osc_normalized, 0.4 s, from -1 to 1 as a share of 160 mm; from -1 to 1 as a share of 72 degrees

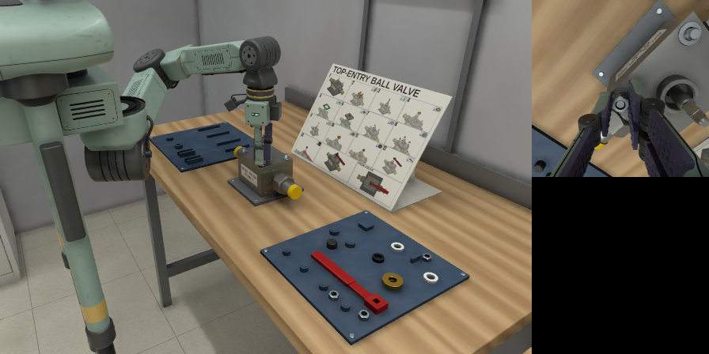R 550 -28 110, 0 0 -100, 73 69 0, 17. Base. Camera 73 -834 534, 46 76 -46, 85 -52 0

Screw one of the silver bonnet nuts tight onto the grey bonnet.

[-0.002, 0.002, 0.000, -0.001, -0.001, -0.002, 0.47, 0.000, 0.000, 0.000]
